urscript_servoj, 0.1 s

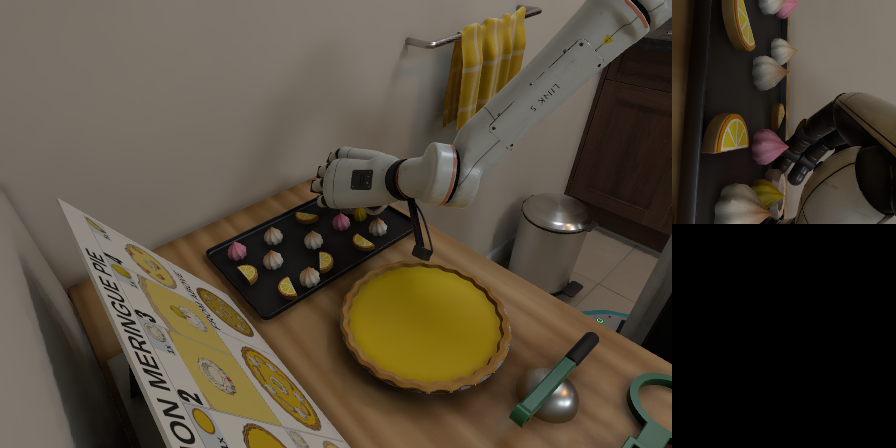R joints 40 45 91 98 -55 -91, 466 -614 884, -54 -53 -66, 60 -79 14, 46, tips 18 32 176, 30 100 178, 6 99 178, -18 95 173, -39 97 155. Torso joints 517. Camera 991 -122 1370, -56 -57 -60, -68 73 -6
servoj([0.7010, 0.7931, 1.5952, 1.7139, -0.9564, -1.5804])
rq_move(169)
set_thumb([0.018, 0.032, 0.176])
set_index([0.030, 0.100, 0.178])
set_middle([0.006, 0.099, 0.178])
set_ring([-0.018, 0.095, 0.173])
set_little([-0.039, 0.097, 0.155])
set_torso([0.517])

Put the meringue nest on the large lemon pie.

servoj([0.7021, 0.7855, 1.6005, 1.7112, -0.9540, -1.5772])
rq_move(196)
set_thumb([0.022, 0.035, 0.176])
set_index([0.030, 0.097, 0.178])
set_middle([0.006, 0.098, 0.178])
set_ring([-0.018, 0.094, 0.173])
set_little([-0.039, 0.096, 0.155])
